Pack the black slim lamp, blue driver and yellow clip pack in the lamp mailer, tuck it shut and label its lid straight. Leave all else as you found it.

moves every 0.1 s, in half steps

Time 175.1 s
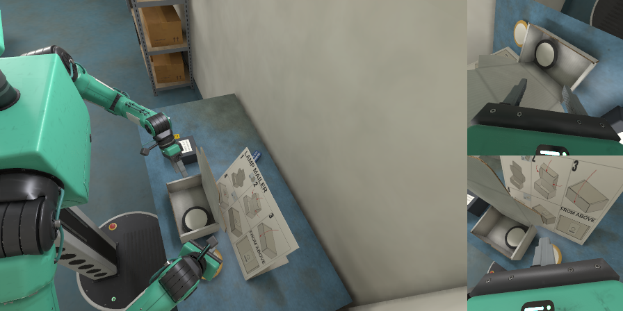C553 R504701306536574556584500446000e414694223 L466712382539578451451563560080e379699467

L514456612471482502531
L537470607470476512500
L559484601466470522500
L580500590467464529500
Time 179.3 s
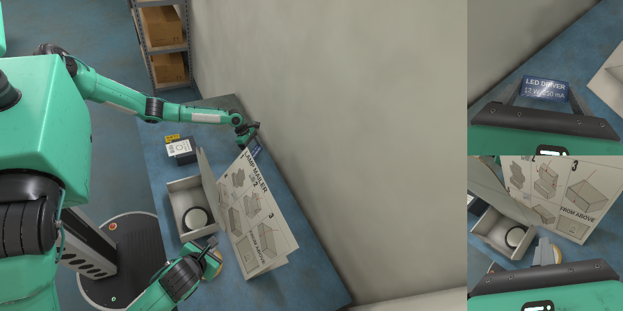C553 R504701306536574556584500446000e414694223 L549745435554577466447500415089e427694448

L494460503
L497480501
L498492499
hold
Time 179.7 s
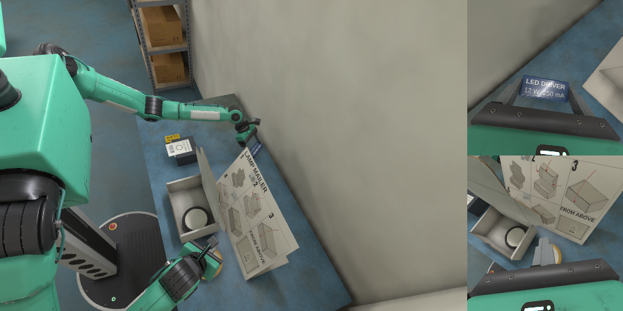C553 R504701306536574556584500446000e414694223 L549742435554577465446500416089e426693450

hold
L488482497500502500500
L477464491499504502500
L454442483496508502500
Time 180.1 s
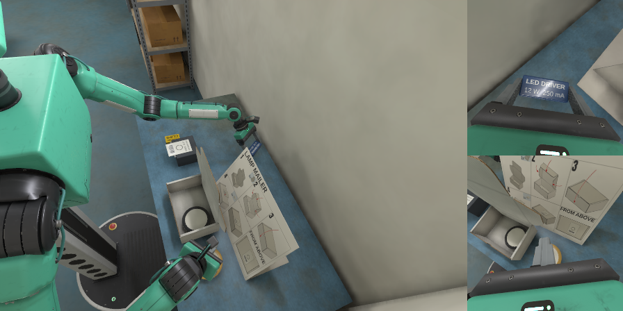C553 R504701306536574556584500446000e414694223 L545737433553577464445499417089e424694451

L433422475495512504500
L419414472495516504500
L411416469496518502500e453498542
L405422468499518502500e450498543
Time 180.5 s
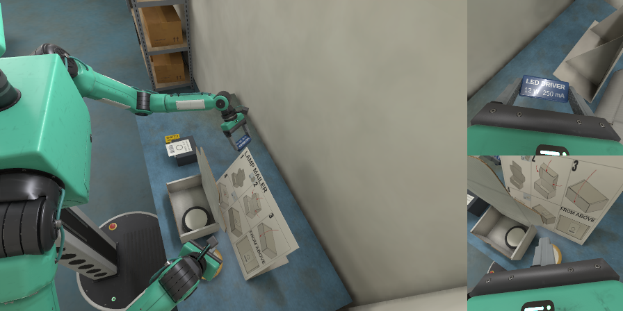C553 R504701306536574556584500446000e414694223 L528718427547577457436496424089e413695459

L403426467499516502500e451498536
L402428466498516499500e450498534
L399432467499518497500
L396438465501518498500
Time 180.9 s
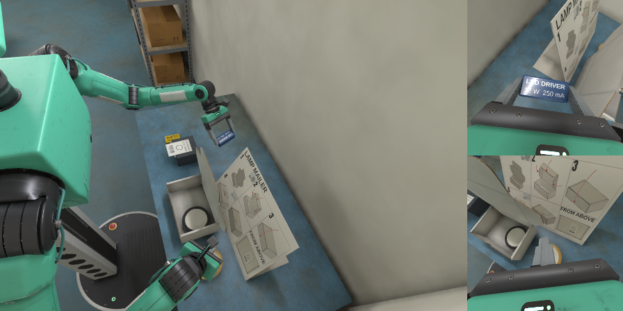C553 R504701306536574556584500446000e414694223 L506703420543577452427498432089e401695467

L393442461502518497500
L393450454500518496500
L394460448501518494500
L395472437502518492500
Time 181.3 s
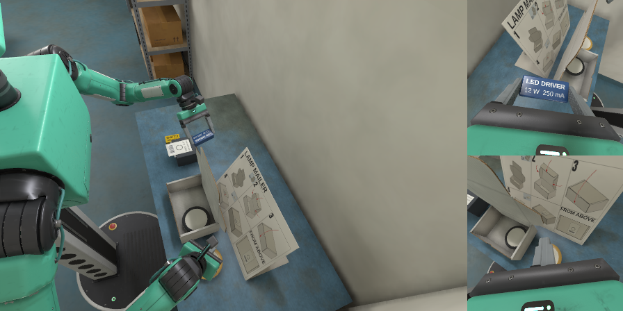C553 R504701306536574556584500446000e414694223 L486694411540576448420502441089e389694472

L403486428502516492500
L420508414503512495500
L438528404503510495500
L464546398
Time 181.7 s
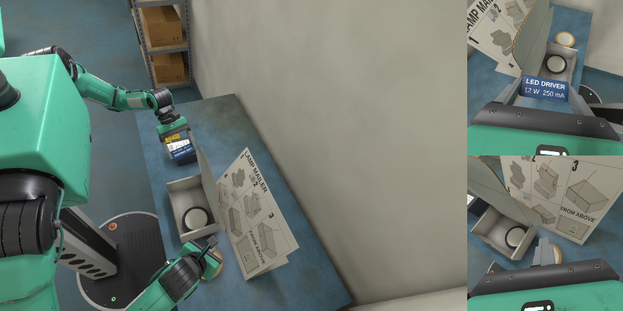C553 R504701306536574556584500446000e414694223 L467696389539575447414508449089e381699467

L488558401
L509568404499500502500e502556397
L524570410498498503500e498560372
L534572413499496506500e503548375
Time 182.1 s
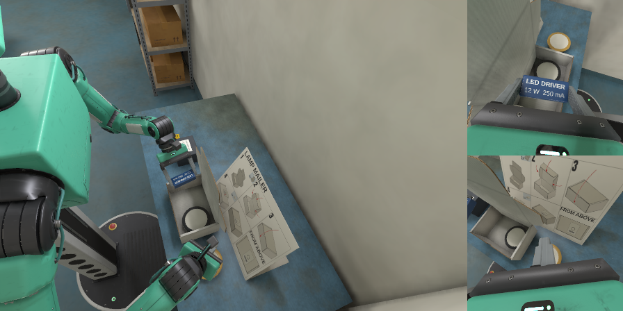C553 R504701306536574556584500446000e414694223 L471712368537575446414505449089e381711445

L540574419499496506500e516530401
L544568433497496505500e524516431
L538560450497494505500e522508450
L525554473498496503500
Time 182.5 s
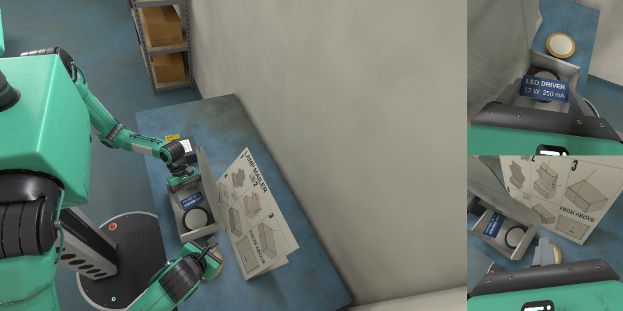C553 R504701306536574556584500446000e414694223 L479726355535577446416501446089e385716428

L509554492
L501562503
L497568505
L498566503e486500504
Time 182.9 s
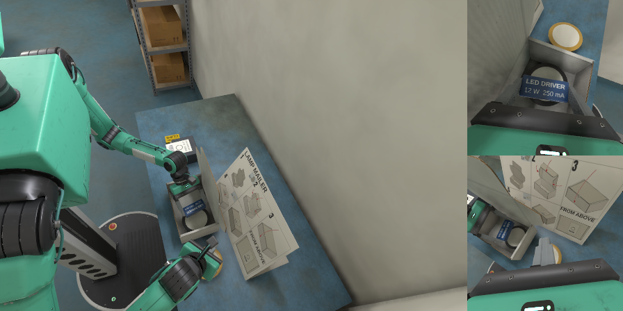C553 R504701306536574556584500446000e414694223 L480742353535577446416500446089e381716426

L499556502e494500503
L499536502e496500500
L497518501e498500499
L497508501
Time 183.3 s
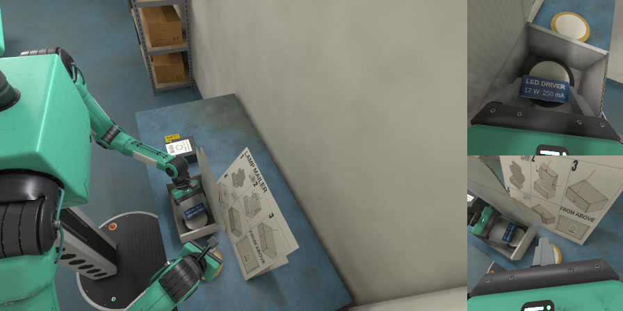C553 R504701306536574556584500446000e414694223 L480749353535576446416500446089e380716427

L496504502500500500514
hold
hold
hold
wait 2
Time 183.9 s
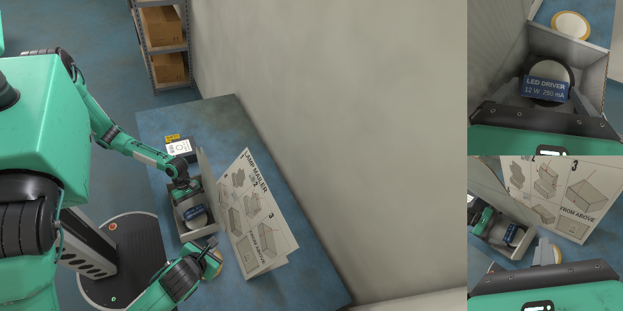C553 R504701306536574556584500446000e414694223 L480750354535577446416500446103e380716427

L497482501
L497460501
L497434501
L497418501e522498501
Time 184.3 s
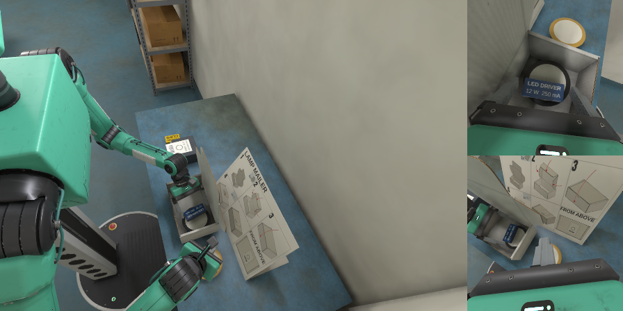C553 R504701306536574556584500446000e414694223 L480742354535576446416500446103e381716427

L499418502e527498502
L495432504e522498501
L479460513504502498500e500498512
L460486525507504495500e472496528
